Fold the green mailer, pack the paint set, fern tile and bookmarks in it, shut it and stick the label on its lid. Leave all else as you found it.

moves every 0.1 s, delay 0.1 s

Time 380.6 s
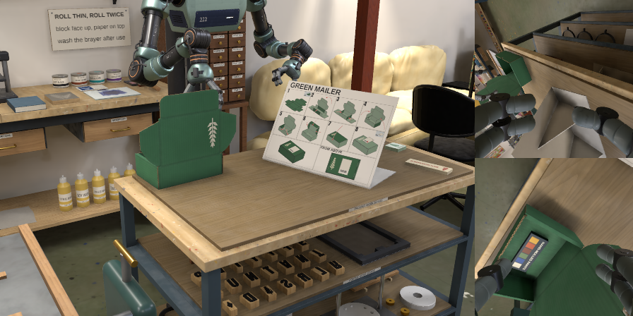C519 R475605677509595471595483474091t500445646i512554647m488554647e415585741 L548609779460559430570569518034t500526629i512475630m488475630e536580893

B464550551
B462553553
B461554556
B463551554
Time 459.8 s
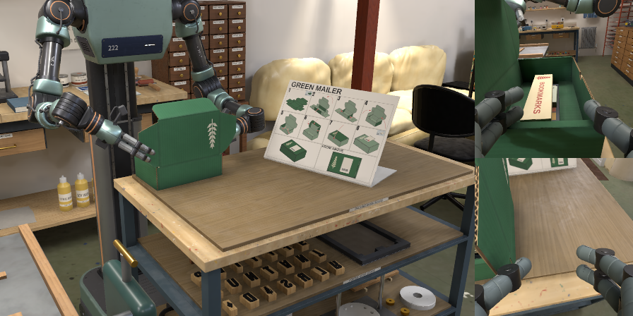C519 R438617594577559524540485410048t500467645i512532647m488532647e351598645 L472633668421519442443511581065t500541645i512460647m488459647e471607764

R501500501500500500500
Lt500504500m500501499
R500500501
R496500507
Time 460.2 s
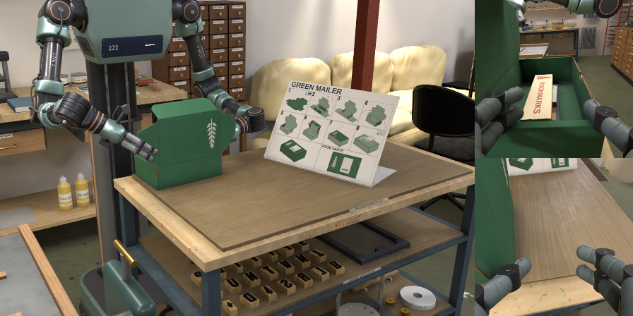C519 R438617595577559524540485410048t500467645i512532647m488532647e352599646 L472633668421519442443511581065t500541646i512460647m488459647e471607764

R491500515501500500500
R488501519503499497500
R489502520506498494500 Lt500503500
R492502520508497492500
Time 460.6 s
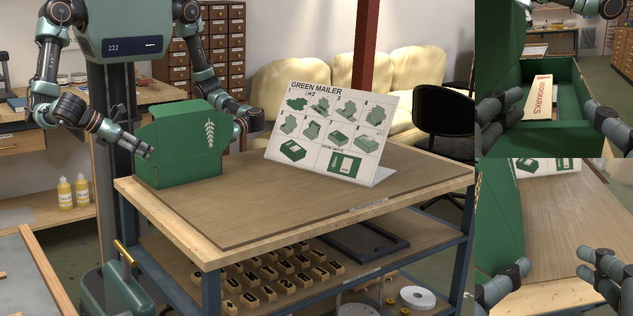C519 R434617601578557526540486410047t500468645i512532647m488532647e347601649 L472633668421519442443511581065t500542646i512460647m488460646e471607764

R496502521508496492500t500499501
R501502522508496492500t500498501
R505502522508496492500
R509503522509496492500 Lm500500501
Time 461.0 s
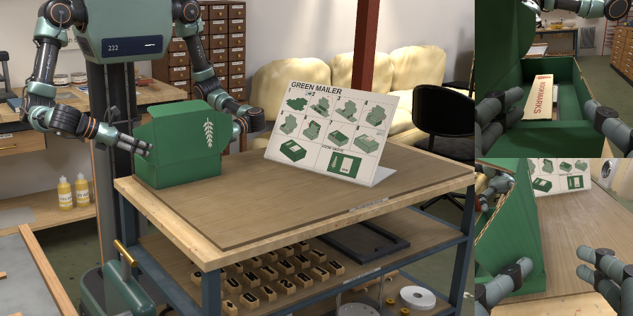C519 R433618609582544536544492411046t500469645i512532647m488532647e342602653 L471633668421519442443511582065t500542645i512460647m488460646e472607764

R513502521508496492500t500495501
R517502520507496493500
R519501517506496494500t500494501
R521500512t500495500
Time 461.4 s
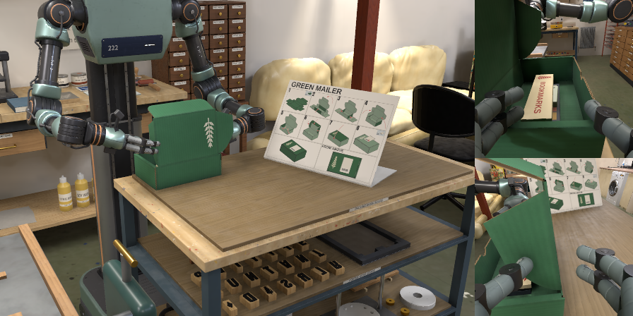C519 R437618618584530545549496413047t500468646i512532647m488532647e345604657 L472633668421519442443511582065t500542645i512460647m488460647e472607764

R524500509502499499500
R524500504
R524500500500500500500 Lm500500499
R523500495t500501500 Lt500503500
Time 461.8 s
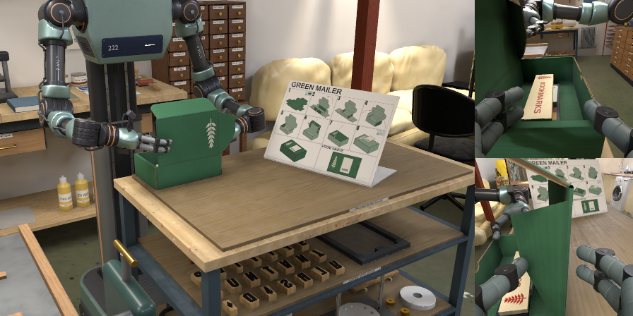C519 R446618621584527548550498413051t500464646i512532647m488532647e354606659 L472633668421519442443511582065t500542645i512460647m488459647e472607764

R523501492
R520500487t500502500
R516500485t500503500
R510500489
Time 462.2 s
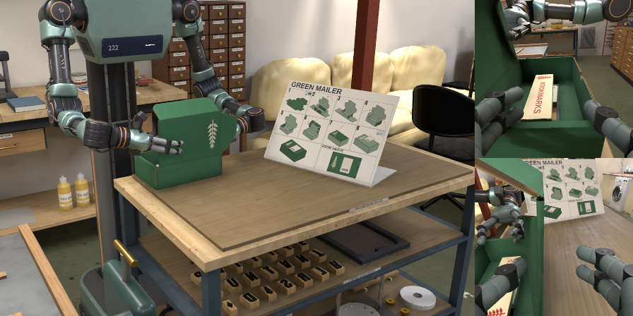C519 R455618617584527548550497414051t500464646i512532647m488532647e362604657 L471633668421519442443511582065t500541645i512460647m488459646e471607764

Rt500504500 Lt500503501
Rt500504500
Rt500505500 Lm500500501
hold
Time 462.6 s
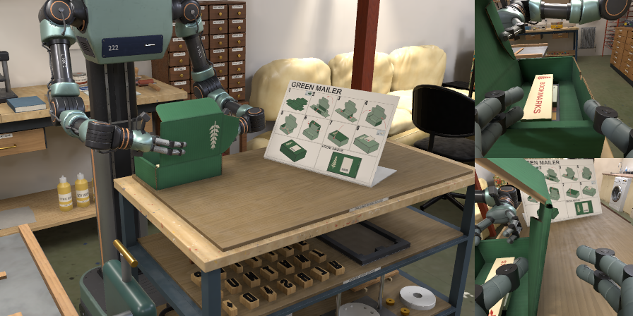C519 R456618615584527548550497414050t500465646i512532647m488532647e365603654 L471633668421519442443511582065t500541646i512460647m488459646e471607764

hold
Rt500504499
R499500501
R489500509
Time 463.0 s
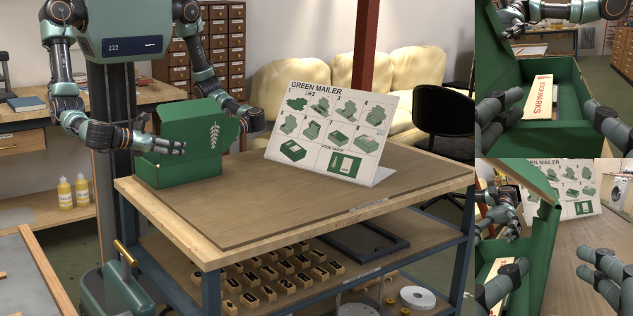C519 R456618615584527547550497413048t500467646i512532647m488532647e365603654 L472633668421519442443511582065t500541646i512460647m488459647e471607764

R477500517
R467501514 Lt500503500
R463500504500500500500
R465499491498502503500t500501500
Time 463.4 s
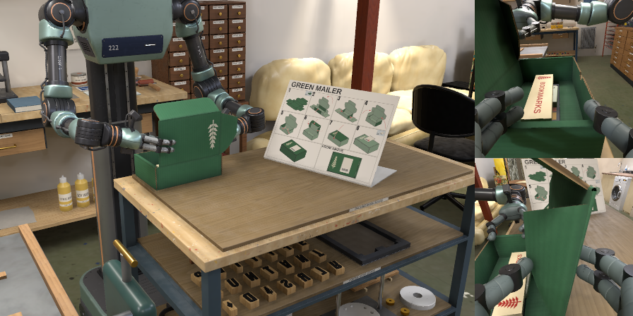C519 R446618620584528547550497413046t500469645i512532647m488532647e356605659 L472633668421519442443511581065t500541646i512460647m488459647e471607764

R469499482495503506500t500499500
R474499474495503505500t500498500 Lm500501499
R478500472496502504500
R487499480t500498500
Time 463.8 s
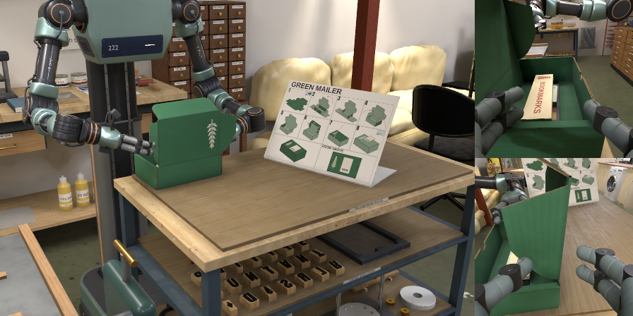C519 R433618612584536542546495412047t500468645i512532647m488532647e343603655 L472633668421519442443511581065t500541646i512460647m488459647e472607764

hold
hold
Lt500503500
R500501503t500495500i500504500m500505500 L501509503t500498500i500504500m500505500
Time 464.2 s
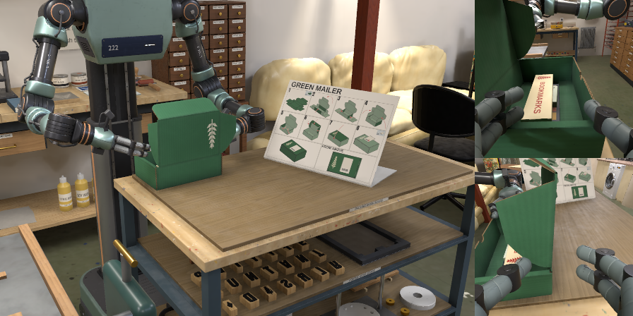C519 R431618609583537541546494412048t500467645i512532647m488532647e341601652 L471633668421519442443511582065t500541646i512460647m488460646e472607764

R494505515501498497500t500491500i500508500m500509500 L504493505503497496500t500496500i500505500
R487509530501495494500i500508500 L508476508505495493500t500495500i500505500
R483509539501493492500 L512467510507492491500t500495500i500505500m500505500
R482509542501492491500 L514470512508491488500t500495500i500504500m500505500
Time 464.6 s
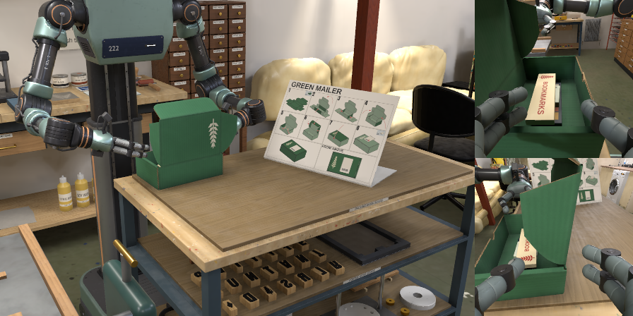C519 R427621616583532545550493413063t500459645i512539647m488539647e337602656 L474627669425528440440510579056t500538645i512464647m488464646e473606769

R486512541502493491500 L520478513509490487500t500493499i500505499m500505500
R493515538502494493500 L527483511509490488500t500480495i500515497m500515497
R508521531501496496500 L539487509509490489500t500495500i500504500m500504500
R521523522500498498500 L547491506508492491500t500505501i500496501m500497501
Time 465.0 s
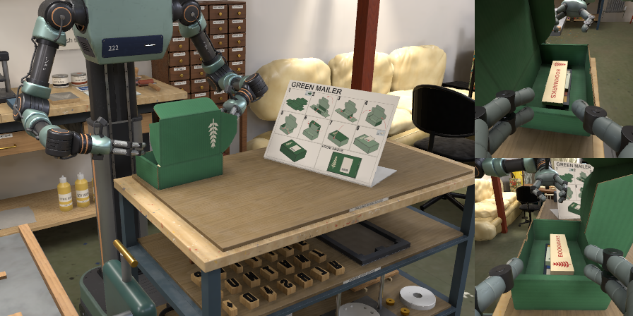C519 R423626633582522553556489418065t500458645i512540647m488540646e331604666 L484619674441549436431511572033t500524643i512474645m488474645e484598782

R518523512 L549494494506494493500
R507520504 L545496480504495495500t500506501
R499512500 L537497467502497497500
R496509499500500501500t500500501 L530499459501499498500
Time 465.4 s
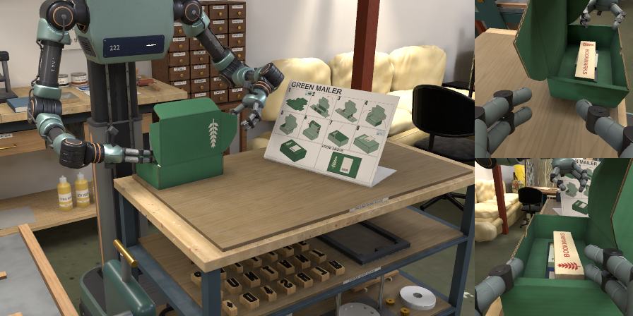C519 R429633637582520554557488419065t500458645i512540647m488541646e339607671 L504617670451559435426512566047t500532645i512468647m488469647e495593779

L528500453
Rm500499500 L523501453
L501500458
Rm500499500 L479499466
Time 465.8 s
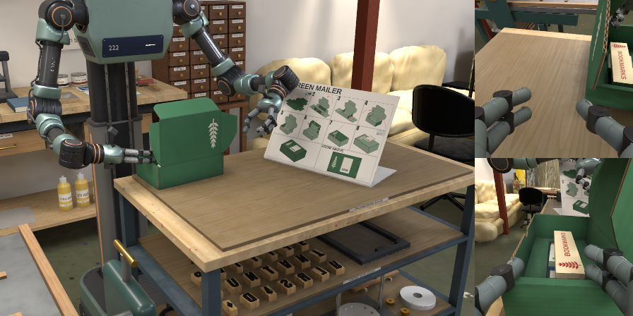C519 R429633637581520555558488419065t500459646i512540647m488541646e339607671 L515617651452559436426512567048t500533645i512468647m488468647e496597753

Rm500499500 L478499481
L490499493
hold
hold
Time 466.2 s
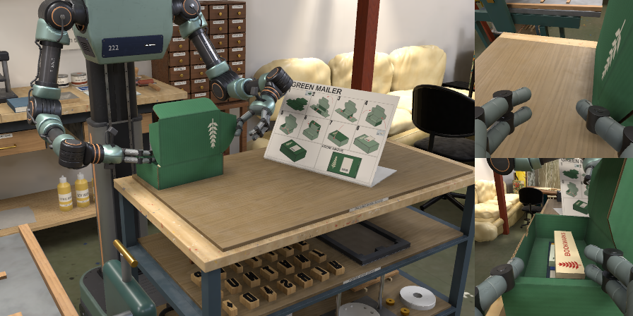C519 R429633637581520555558488419065t500459646i512540647m488541646e339608671 L509617644452560436426512566048t500533645i512468647m488468647e491599744

hold
Rt500499500
Rm500498501 L499500498
L499500498
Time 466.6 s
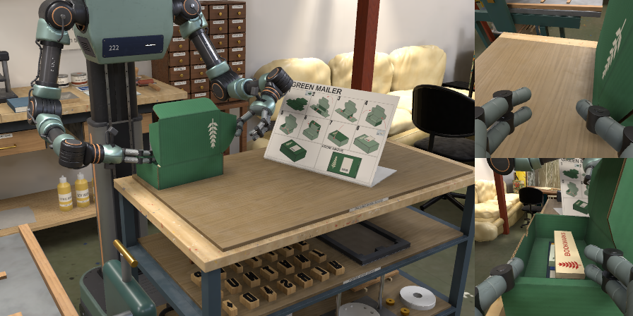C519 R429633637581520555558488419065t500459646i512540647m488541646e339608671 L509617644452560436426512566048t500533645i512468647m488468647e491599744

hold
Rm500498500
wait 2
Rt500500499 L495499505
R497509500 L490499513500500501500
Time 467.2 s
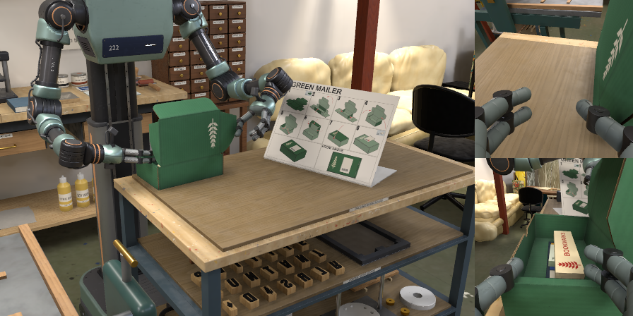C519 R429633637581520555557488419065t500458646i512540647m488541647e339608671 L509617644452560436426512566048t500533645i512468647m488468647e490599743

R497510500m500498499 L487499518499501504500
R497511500 L486500518497502507500
R497511500 L483501515496503510500t500501500
Rt500499501 L481501512495503511500t500502500
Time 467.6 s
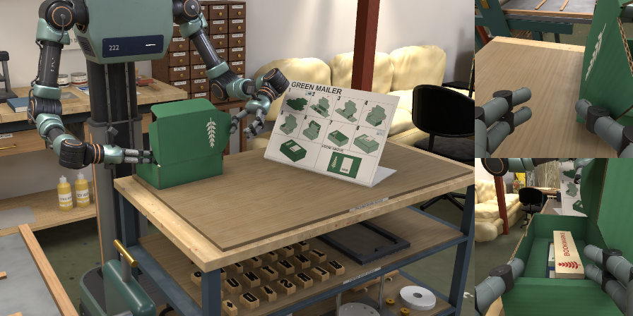C519 R429633637581520555558488419064t500459644i512539647m488541646e340608671 L503617651447554435427509567047t500532645i512468647m488468647e490601751

L479501507495503511500
L478502504496504510500
Ri500502500 L477502500496505511500t500503500
Rt500498501 L477502496495505511500t500505501
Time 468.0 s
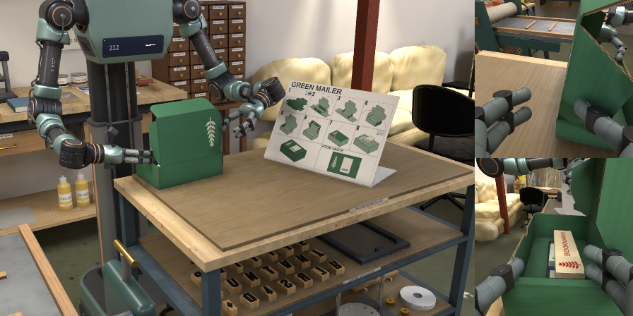C519 R429633637581520555558488419064t500459645i512539647m488541646e340608671 L495618654436541435429503571045t500530645i512468647m488468647e487602756

Rm500497500 L476502492496504510500
L478501489497504508500t500507501
Ri500503500m500497501 L480501485498503505500t500506501
Ri500501500 L483500481
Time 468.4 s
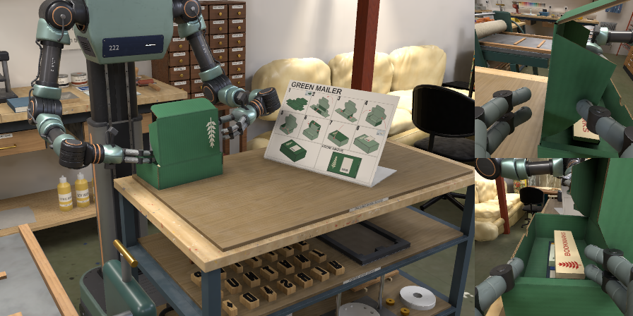C519 R429633637581520555558488419065t500459646i512541647m488541646e340608671 L486618651428528437434498575049t500534645i512468647m488468647e482605752

Ri500499500 L486500479
Ri500499500m500497500 L490501477
L495501477t500499500
L499501476
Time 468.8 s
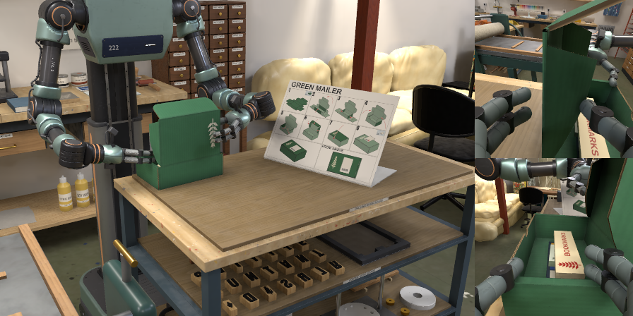C519 R429633637581520555558488419065t500459646i512541647m488541647e340608671 L481618643427527437434498575052t500537646i512468647m488468647e477606744

L504501477t500497500
L508501479
L507500485t500496500
hold
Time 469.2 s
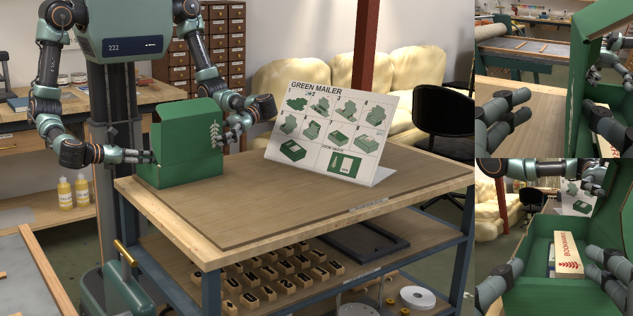C519 R429633637581520555558488419065t500458646i512541647m488541647e340608671 L483618634427527437434498575051t500536646i512468647m488468647e478604735

Rm500497499 Lt500496500
L500500499t500496500
Lt500496500
hold
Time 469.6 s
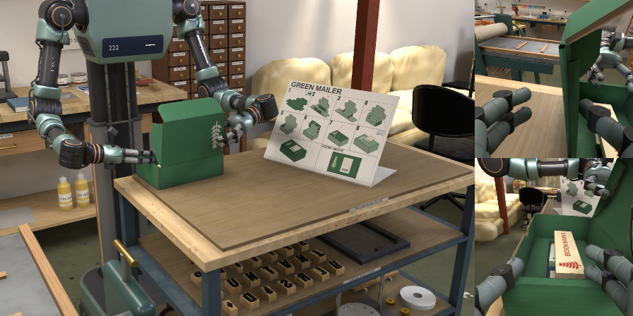C519 R429633637581520555558488419065t500458646i512541647m488541646e340608671 L483618634427527437434498575049t500534646i512468647m488468647e478603734

Rm500497500 Lt500496499
L500500500
L496500511
L492499526
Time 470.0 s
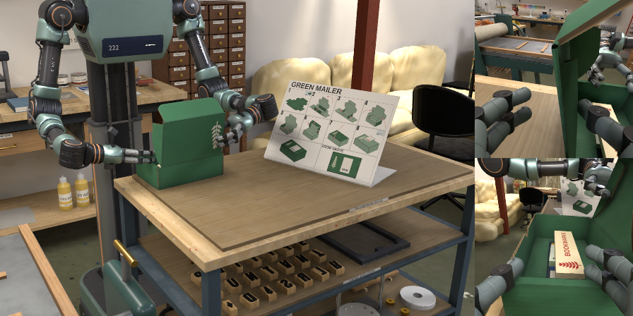C519 R429633637581520555558488419065t500458646i512541647m488540646e340608671 L483618634427527437434498575048t500533646i512468647m488468647e478603734

L496499536
Rt500499500 L507499536
L519499530501498497500
Rm500497501 L527499524503497494500t500501500
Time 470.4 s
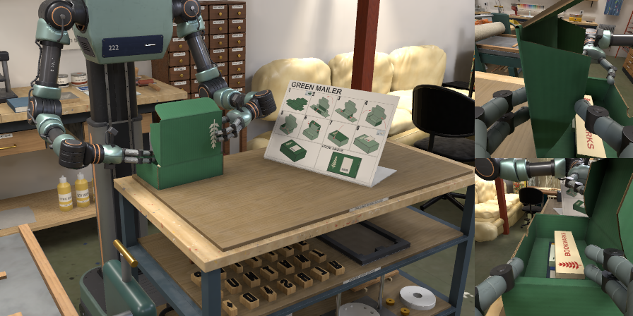C519 R429633637581520555558488419065t500459646i512541647m488541646e340608671 L484618648428528437434498575046t500531645i512468647m488468647e478606747

L532498517503497493500t500502500
L535499512502498494500
Rm500497500 L526500506501498497500
L511500501501499499500
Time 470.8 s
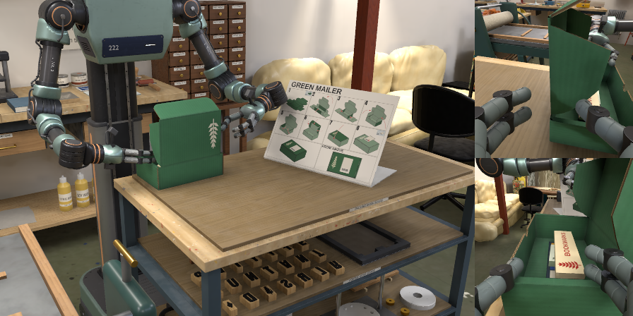C519 R429633637581520555558488419065t500458646i512541647m488541647e340608671 L497618655433537435431502572047t500532645i512468647m488468647e487602756

L501500499
hold
Rt500499500
hold
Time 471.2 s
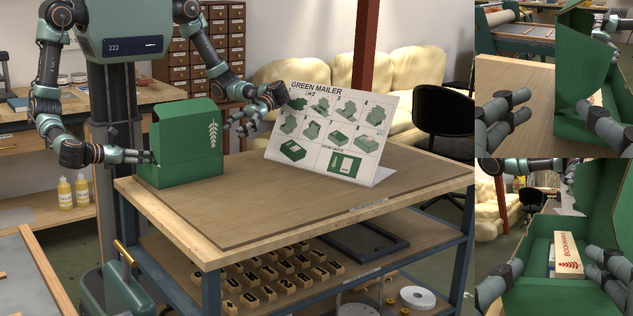C519 R429633637581520555557488419065t500458645i512541647m488540647e340608671 L498618656434537435430501572047t500533645i512468647m488468647e489601757

L500497499501500502500
L500489497505500508500
L500482496508500513500
Rt500499500 L500480495510500515500
Rm500497499 L501480495510500516500
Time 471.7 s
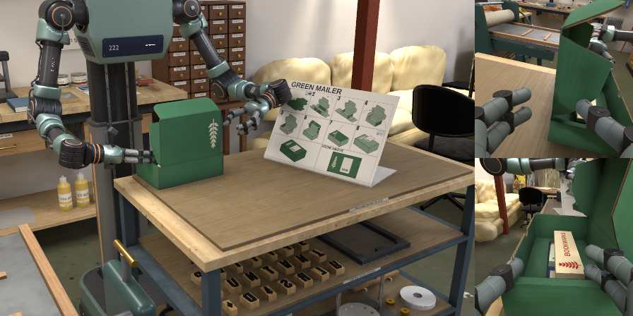C519 R429633637581520555557488419065t500458645i512541647m488540647e340608671 L498614655431534437430490571047t500533645i512468647m488468647e491600754

L501479495510500516500
L500480496510500516500
L500479496510500516500
Rm500498500 L499480495509500516500
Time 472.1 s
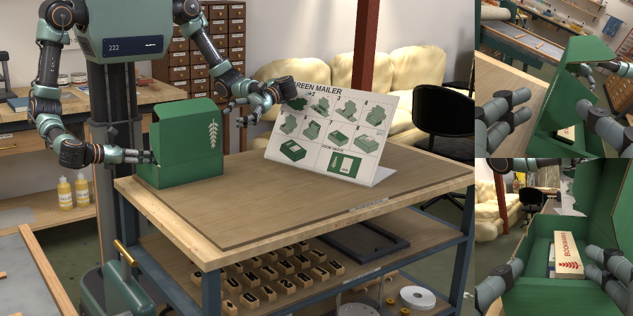C519 R429633637581520555558488419065t500458645i512541647m488540646e340608671 L499605654423526441436464568047t500533645i512468647m488468647e494598749

L495480493509499515500
Rt500499501 L487483488509499514500
L474488480507500510500
Rm500498501 L462494473504500506500
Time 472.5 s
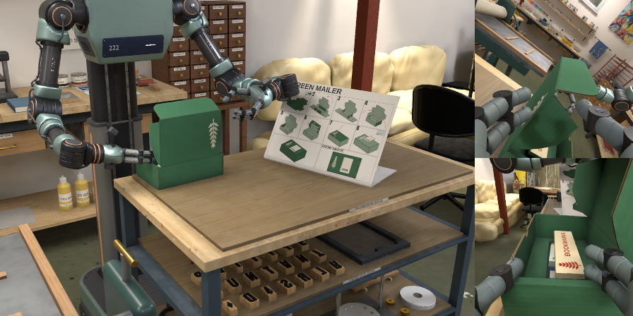C519 R429633637581520555558488419065t500458645i512541647m488540646e340608671 L496597651419516443446443561047t500533645i512468647m488468647e494598745

L456498470502500503500
L462501475
L478500485501500500500
Rt500499500
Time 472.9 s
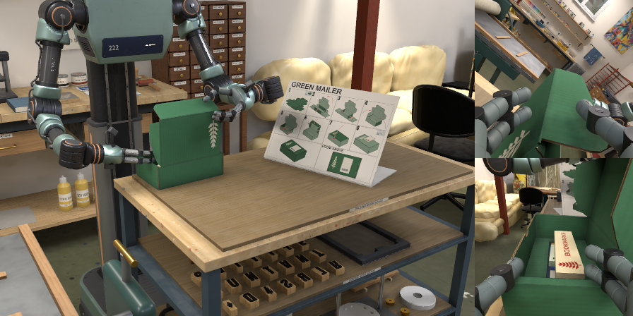C519 R429633637581520555558488419065t500458646i512541647m488541647e340608671 L480595640418513444450437559047t500533645i512468647m488468647e482602735

Rm500497500
hold
hold
R497507500 L498510501501499501500
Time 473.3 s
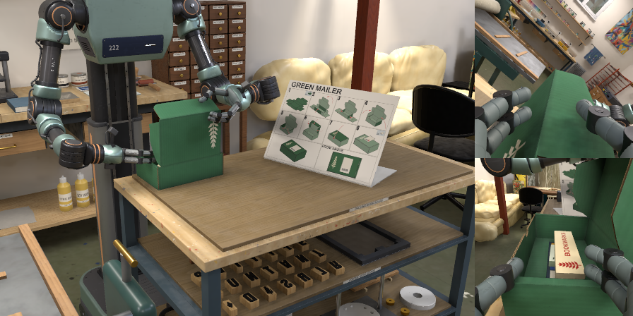C519 R429633637581520555558488419065t500458646i512541647m488541647e340608671 L479595639418514444449437558048t500533645i512468647m488468647e481602734

R497502500 L497518504
R498497501t500499500 L495518507497501498500
R495493499 L493513510492502493500
R484490492m500497499 L491514512490501491500
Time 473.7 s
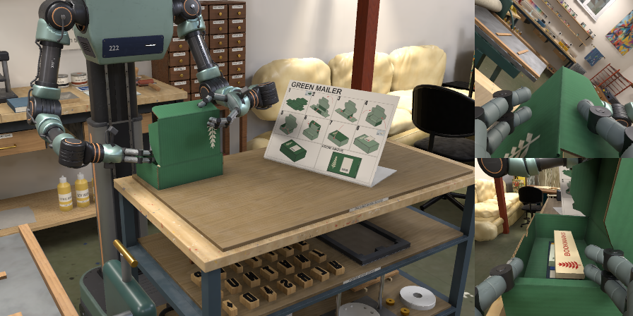C519 R429633637581521555557489419065t500458646i512541647m488540647e339608671 L478600640418514444449437559050t500535645i512468647m488468647e479603737

R473488485m500500499 L491517514490499490500
R466487484t500501500m500502500 L490515515490499489500t500497500
R465485486 L490510516489499487500t500495500
R465484490 L490507515488500486500t500494500
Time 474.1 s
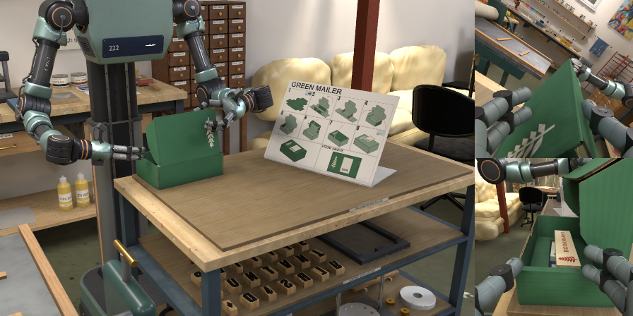C519 R419628632581521554557488419065t500458646i512540646m488539646e330604667 L475606645420516442442453567052t500537646i512468647m488468647e476606744

R468484493 L491507516488500486500
R479489497 L491509516488500486500t500495500
R493495500 L491509516488500486500
L491511516488500486500t500496499
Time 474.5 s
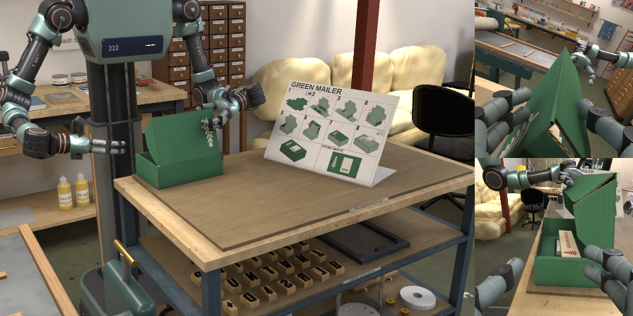C519 R407622628581521554557488419065t500458646i512540646m488540647e317597662 L470608651424521439435477572049t500533646i512468647m488467647e472608752

R501500501 L492512515488501485500t500497499
L492513514489501485500m500503499
L492514513490501485500t500498499
L492515513490501485500m500504499
